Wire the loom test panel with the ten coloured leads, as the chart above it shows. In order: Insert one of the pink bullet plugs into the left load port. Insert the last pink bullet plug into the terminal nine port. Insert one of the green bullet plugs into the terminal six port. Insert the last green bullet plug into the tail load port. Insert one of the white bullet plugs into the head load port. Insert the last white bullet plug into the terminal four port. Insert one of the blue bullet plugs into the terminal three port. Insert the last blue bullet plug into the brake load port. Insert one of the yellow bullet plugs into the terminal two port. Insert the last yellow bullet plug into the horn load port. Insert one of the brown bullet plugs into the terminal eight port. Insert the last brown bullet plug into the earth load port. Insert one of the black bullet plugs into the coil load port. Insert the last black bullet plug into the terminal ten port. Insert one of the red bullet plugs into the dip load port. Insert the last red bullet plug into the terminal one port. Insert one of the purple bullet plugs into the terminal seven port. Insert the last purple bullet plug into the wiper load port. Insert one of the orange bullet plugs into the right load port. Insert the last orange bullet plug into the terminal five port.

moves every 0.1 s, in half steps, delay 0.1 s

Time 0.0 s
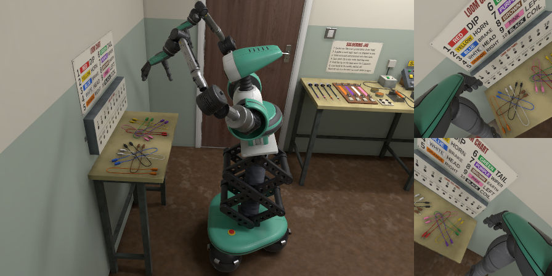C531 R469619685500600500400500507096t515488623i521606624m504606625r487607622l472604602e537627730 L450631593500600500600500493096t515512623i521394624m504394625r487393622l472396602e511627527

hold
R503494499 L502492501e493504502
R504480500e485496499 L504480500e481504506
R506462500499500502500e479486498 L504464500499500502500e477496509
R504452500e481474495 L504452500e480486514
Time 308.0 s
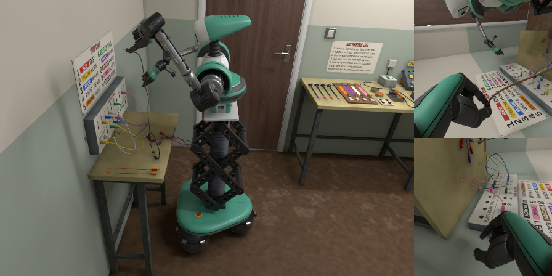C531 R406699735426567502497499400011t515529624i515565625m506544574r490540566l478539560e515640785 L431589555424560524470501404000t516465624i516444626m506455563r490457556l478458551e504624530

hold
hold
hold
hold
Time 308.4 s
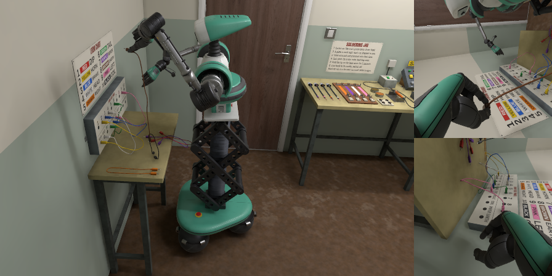C531 R406699735426567502497499400011t515529624i515565625m506544574r490540566l478539560e515640785 L431589555424560524470501404001t514466624i518444626m506455563r490457556l478458551e504625530

Lt502487497i501514495
hold
hold
hold
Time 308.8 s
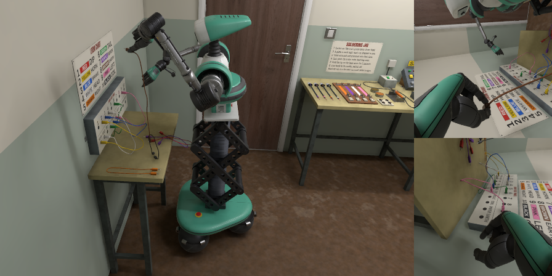C531 R406699735426567502497499400011t515529624i515565625m506544574r490540566l478539560e515640785 L431589555424560524470501404001t514465624i517444626m506455563r490457556l478458551e504625530

hold
hold
R501500496t500499500i500501500 Lt503488496
R509504478500498500500t500498500
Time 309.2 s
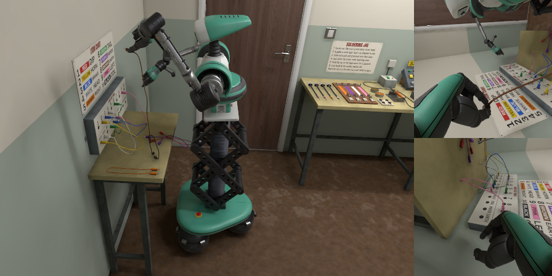C531 R406699735426567502497499400011t515529624i515565625m506544574r490540566l478539560e515640785 L431589555424560524470501404001t514465624i517444626m506455563r490457556l478458551e504625530

R515508454501494498500
R523512429501492496500
R529514413500490496500
R533514403500488496500
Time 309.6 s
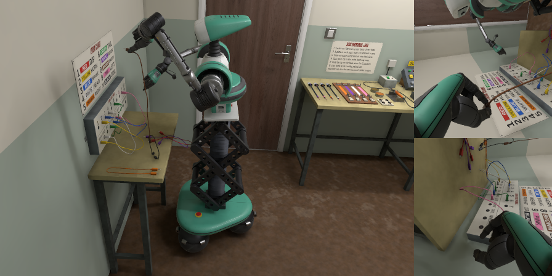C531 R410701723427569499501500400013t515527625i515566625m506544574r490540566l478539560e514641785 L431589555424560524470501404001t515465624i517444626m506455563r490457556l478458551e504625530

R533514401500488496500
R533516401500488496500
R533518403500488496500
R533516403500488496500
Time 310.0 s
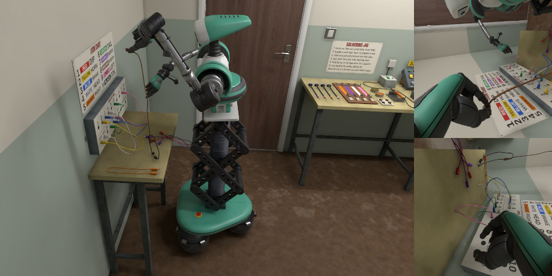C531 R417705702430571493510500400013t515527624i515566625m506544574r490540566l478539560e507645785 L431589555424560524470501404001t515465624i517444626m506455563r490457556l478458551e504625530

R533516403500488494500
R533516403500488494500e441536480
R533516403500490496500e440542473
R533516403500490496500
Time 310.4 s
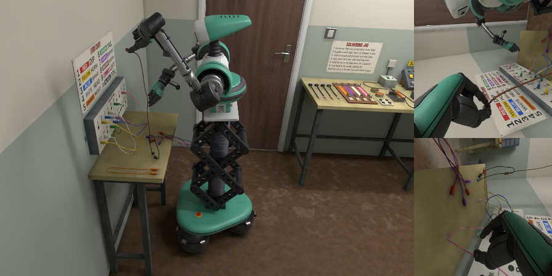C531 R424709681433573487518500402013t515527624i515566625m506544574r490540566l478539560e495653781 L431589555424560524470501404001t515465624i517444626m506455563r490457556l478458551e504625530

R533516403500488496500
R532516405501488496500
R532516405501488496500
R532516405500488494500
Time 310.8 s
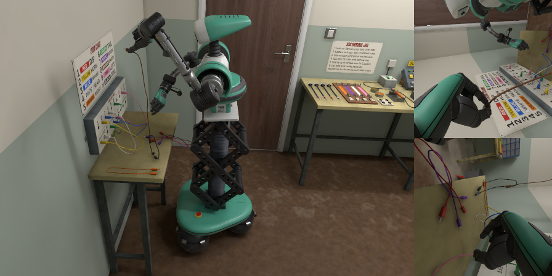C531 R431712660437575483526500403013t515527625i515566625m506544574r490540566l478539560e483665772 L431589555424560524470501404001t515465624i517444626m506455563r490457556l478458551e504625530

R532516405500488496500
R532518405501490496500
R534516404501490496500
R533516403501488496500
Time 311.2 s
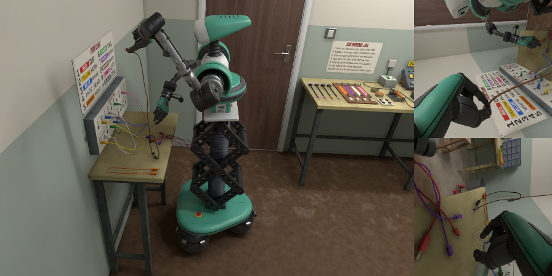C531 R438716639441578479534500406013t515527625i515566625m506544574r490540566l478539560e472676757 L431589555424560524470501404001t515465624i517444626m506455563r490457556l478458551e504625530

R532516405501488496500
R530516404501488496500
R526518403500490496500
R518522402500490496500
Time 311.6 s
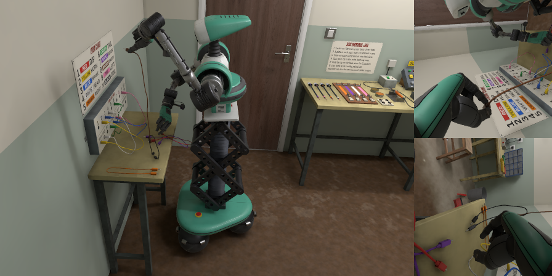C531 R445720618445580475542500409013t515527625i515566625m506544574r490540566l478539560e464684738 L431589555424560524470501404001t515465624i517444626m506455563r490457556l478458551e504625530

R510526405501492496500
R496526421
R486524441
R483520461
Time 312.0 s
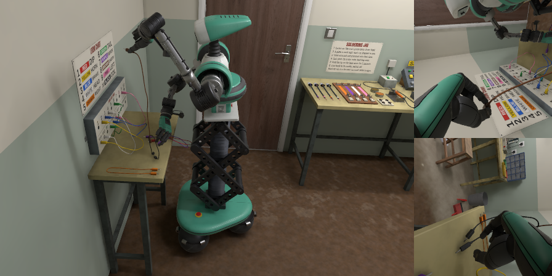C531 R446725599448581474545500411013t515527624i515566625m506544574r490540566l478539560e461687718 L431589555424560524470501404001t515465624i517444626m506455563r490457556l478458551e504625530

R487514473
R492506486
hold
hold
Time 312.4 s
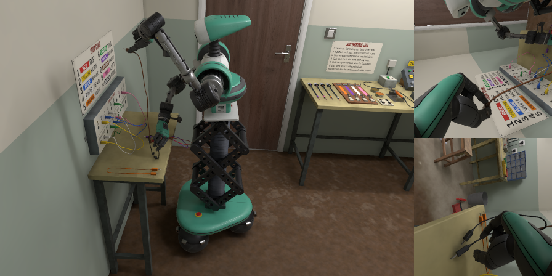C531 R444728594448581473545500411013t515527624i515566625m506544574r490540566l478539560e461687712 L431589555424560524470501404001t515465624i517444626m506455563r490457556l478458551e504625530

hold
R500502500
R497514492500504500500
R494526487500508500500
R495530490
R499530497
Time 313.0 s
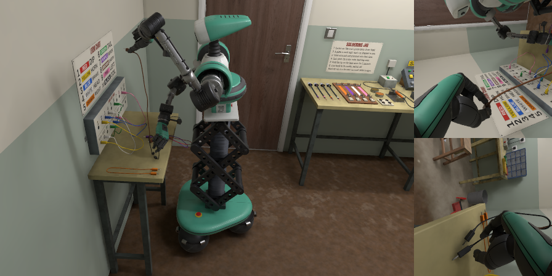C531 R443731593447581475543500410013t515527624i515566625m506544574r490540566l478539560e462688710 L431589555424560524470501404001t515465624i517444626m506455563r490457556l478458551e504625530

R500524500500502500500
R499518502
R502512501
R502508501
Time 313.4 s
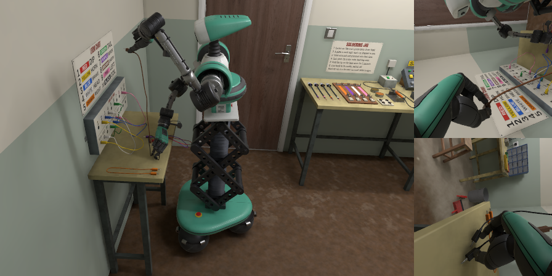C531 R443736592447581476541500409013t515527624i515566625m506544574r490540566l478539560e464690709 L431589555424560524470501404001t515465624i517444626m506455563r490457556l478458551e504625530

R500506500
hold
Rt502501500i500501500
hold
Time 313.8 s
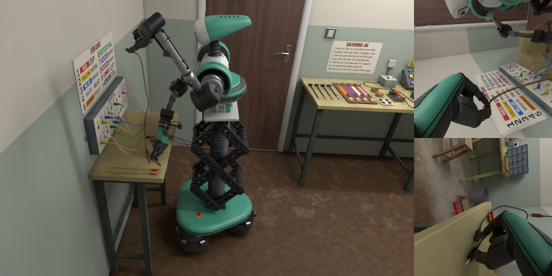C531 R443737592447581475541500409013t513527624i515566625m506544574r490540566l478539560e464690709 L432589555423560524470501404001t515466624i517444626m506455563r490457556l478458551e504625530

R500504500500500500500t503501500
hold
R499504502i499502501
R499506502
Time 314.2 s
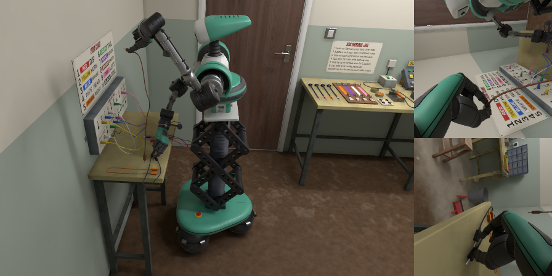C531 R443737592447581475542499409013t514527624i515566625m506544574r490540566l478539560e464691709 L432589555424560524470501404001t515466624i517444626m506455563r490457556l478458551e504625530

Rt504500500 Lt503487496
hold
hold
Rt505500500
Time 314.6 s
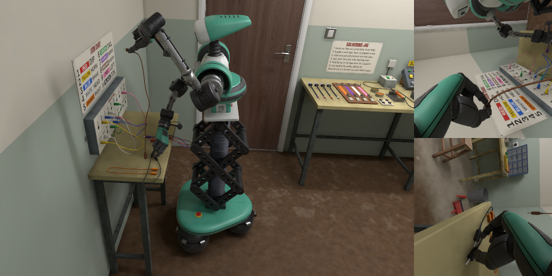C531 R443737592446581475542499409013t514527624i515567626m506544574r490540566l478539560e464691709 L432589555423560524470501404001t516466624i517444626m506455563r490457556l478458551e504625530

hold
Ri500500499
hold
Rt505500501
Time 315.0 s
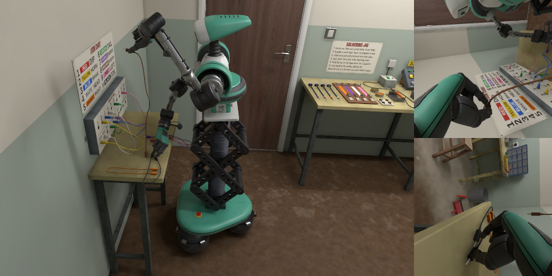C531 R443737592446581475542499409013t514527624i515567626m506544574r490540566l478539560e464691709 L432589555423560524470501404001t517466624i517444626m506455563r490457556l478458551e504625530

Rt506501501
hold
hold
Rt507500500 Lt500487496
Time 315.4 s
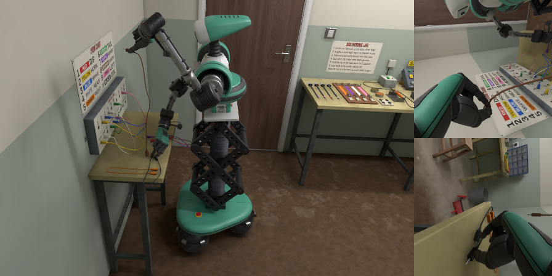C531 R443737592446581475542500409013t514527625i515566625m506544574r490540566l478539560e464691709 L432589555423560524470501404001t517466624i517444626m506455563r490457556l478458551e504625530

hold
hold
Rt507500500
Ri500500501
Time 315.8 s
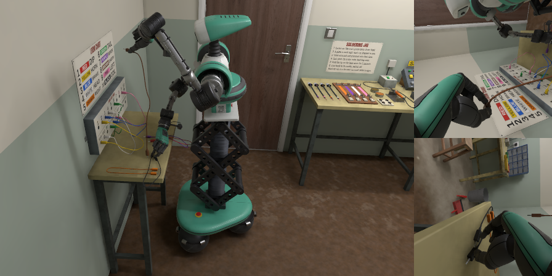C531 R443737592446581475542500409013t514527624i515566625m506544574r490540566l478539560e464691709 L432589555424560524470501404001t516466624i517444626m506455563r490457556l478458551e504625530

Rt507500500
hold
Rt507500500
Rt507500500
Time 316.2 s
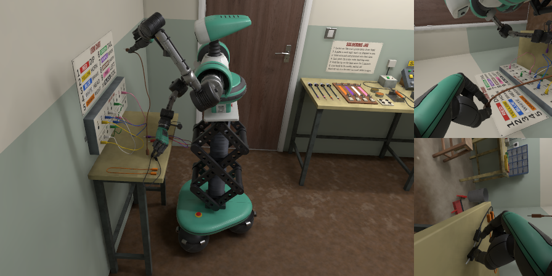C531 R443737592446581475542500409013t515527624i515567626m506544574r490540566l478539560e464691709 L432589555423560524470501404001t516466624i517444626m506455563r490457556l478458551e504625530

hold
hold
hold
Rt505499501
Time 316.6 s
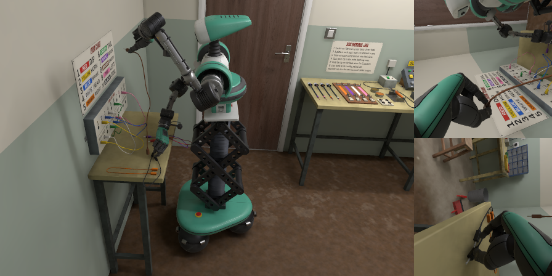C531 R443737592446581475542500409012t517528624i515567626m506544574r490540566l478539560e464691709 L432589555423560524470501404001t516466624i517444626m506455563r490457556l478458551e504625530

R496504500t501498501
R496506500t498498501
hold
Rt496500500i501500499
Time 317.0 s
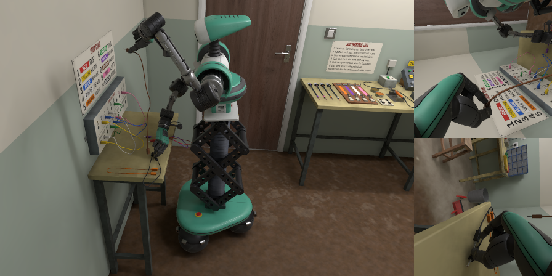C531 R443737592447581475542499409013t521527625i515567626m506544574r490540566l478539560e464691709 L432589555424560524470501404001t516466624i517444626m506455563r490457556l478458551e504625530

Rt496501500
Rt496501500
R499506502
hold
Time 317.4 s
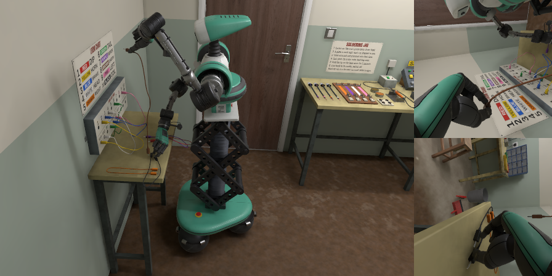C531 R443737592447581475542499409013t516527625i515567625m506544574r490540566l478539560e464691709 L432589555424560524470501404001t516466624i517444626m506455563r490457556l478458551e504625530

Ri500500501
hold
R499508502i500499501
hold
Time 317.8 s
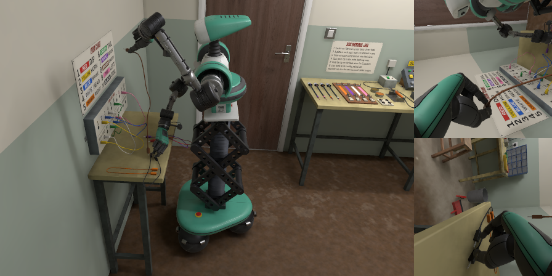C531 R443737592447581475542499409013t515527625i515567625m506544574r490540566l478539560e464691709 L432589555423560524470501404001t516466624i517444626m506455563r490457556l478458551e504625530

hold
Ri501500500
hold
R499508504
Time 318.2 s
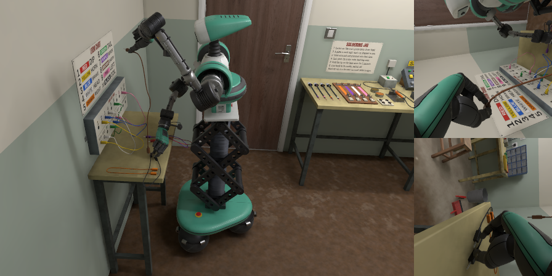C531 R443737592447581474542499409013t515527625i515566626m506544574r490540566l478539560e464691709 L432589555423560524470501404001t516466624i517444626m506455563r490457556l478458551e504625530

hold
Ri501500500
R499498504t500502499i500498500
R498484506
R496472522i500497500
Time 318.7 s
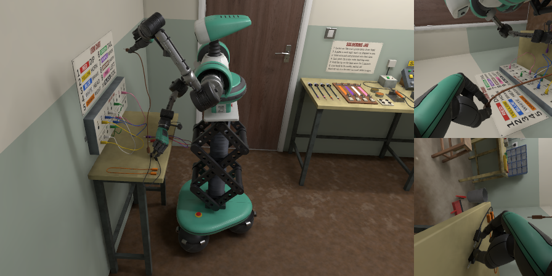C531 R443737592447581475542499409013t515527625i515567625m506544574r490540566l478539560e464691709 L432589555424560524470501404001t516466624i517444626m506455563r490457556l478458551e504625530

R495470547499504502500i500499500
R492474572497506501500 L502500511504502501500
R489478592497508503500 L504500529511506500500
R487484602497510503500 L506504547522510500500
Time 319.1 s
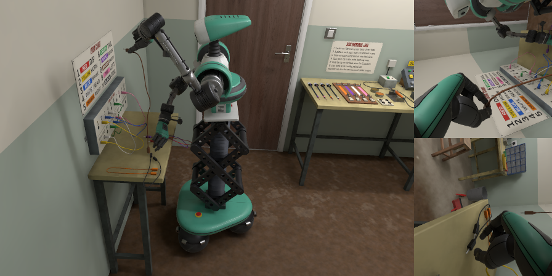C531 R442731601446580476539499408010t515529624i515565626m506544574r490540566l478539560e464690719 L432589555423559525470502405001t516466624i517444626m506455563r490457556l478458551e504625530

R486488604497510503500 L507506565530514501500
R484486605497510503500 L508508576534516500500t500486495i502516493
R484484605499510502500 L508508580535516498500t501483494i503519492
R484482603499508502500 L509508583536514496500t501480493i503521491
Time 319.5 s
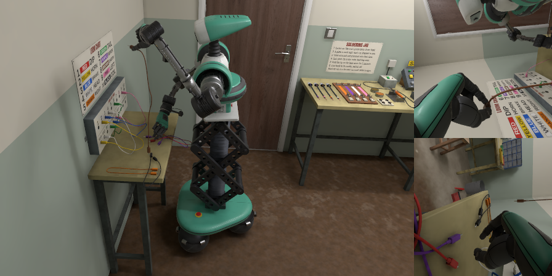C531 R439728624442578477533497406010t515529624i515565626m506544574r490540566l478539560e469687740 L433590569426552543462519410001t516466624i517444626m506455563r490457556l478458551e506632529

R482480602499508502500 L509510583538514495500t502478491i503524489
R483480590500506500500 L508508574534512496500t504476490i500526487
R486482565500504500500 L506506558525510497500t506473488i502528485
R488486549500504500500 L504504546518508498500t507473489
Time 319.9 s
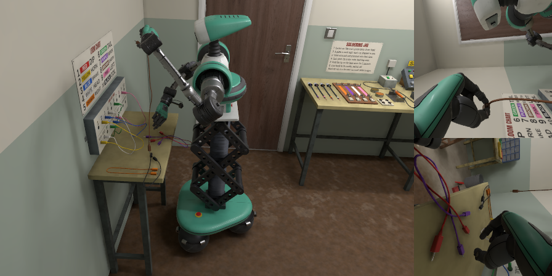C531 R435724645440578480528496404010t515529624i515565626m506544574r490540566l478539560e476679759 L435591587432541561454542422000t513465624i517444626m506455563r490457556l478458551e508640528

R489488545 L503506542516506498500t507476490i505525488
R490486550502504501500 L505504549515506495500t506485495i503517493
R484478569 L505506572517508496500t505488496i502513495
R480470587501504498500 L503506593517510496500t502488496
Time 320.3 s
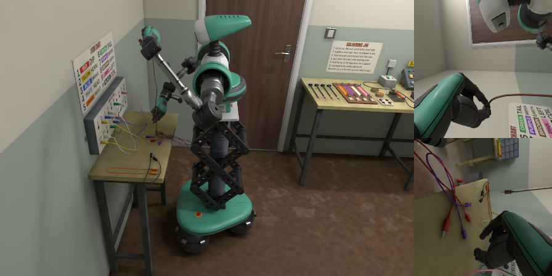C531 R433721656439577482525497403010t515529624i515565626m506544574r490540566l478539560e480672767 L436592597437534569452553430001t516465624i517444626m506455563r490457556l478458551e507644529

R478468592501506498500 L501506599512510496500t501486496i500515494
R479470588502506501500 L500506594507510498500t502482494i502519492
R481472578502506501500 L499506581502508501500t502479492i503522490e459490508
R484476569502506501500 L496504571499506502500t503476490i504524488e446498514
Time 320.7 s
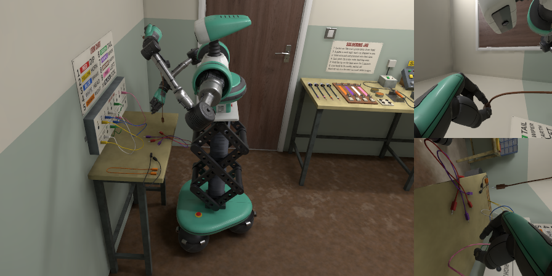C531 R428715675439578484522497402010t515529624i515565626m506544574r490540566l478539560e490658778 L436593618443530577448560439001t516466624i517444626m506455563r490457556l478458551e499646530

R487480563502506501500 L496502567497506503500t503473488i504527486e427510523
R485480573501510503500 L493502579492506505500i505528485e401516540
R481476589500514504500 L492502595485508507500i506528486e384506556
R479476599500516504500 L491500608479508509500
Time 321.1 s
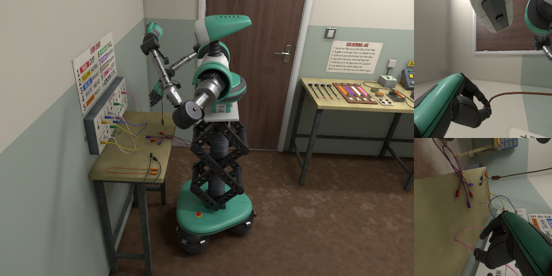C531 R425710690438577488517498401010t515529624i515565626m506544574r490540566l478539560e500650783 L436594634447531579444556440000t516465624i516444626m506455563r490457556l478458551e483647535

R482478602500518506500 L490500610476506512500
R484480603502522507500 L489500607475506514500
R485482601501524509500 L486504604477506515500e427448573
R485484601503524510500 L480508604481504516500e439448575
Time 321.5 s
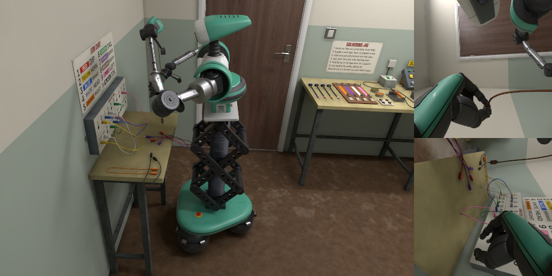C531 R421705712433575497503499400010t515529624i515565626m506544574r490540566l478539560e514641785 L434595658449540576436541435000t516465624i516444626m506455563r490457556l478458551e461641550

R485486601502526511500 L476510602482502519500e447454576
R487486589503524510500 L470516600486502520500e456464577
R489488573502520507500e529486496 L462520599491502522500
R492490555502514505500e525496497 L454528592498500527500
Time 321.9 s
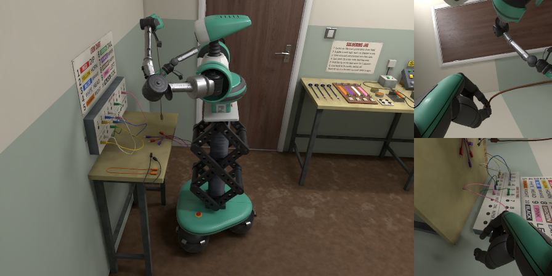C531 R418702733429569510485500401010t515529624i515565626m506544574r490540566l478539560e524635785 L429598681446544572429523433000t516465624i516444626m506455563r490457556l478458551e449631566

R494496538503510503500 L445540582504500529500
R496496522501506503500 L445556565506498528500e483528539
L453576544505494526500
L474596518502488518500
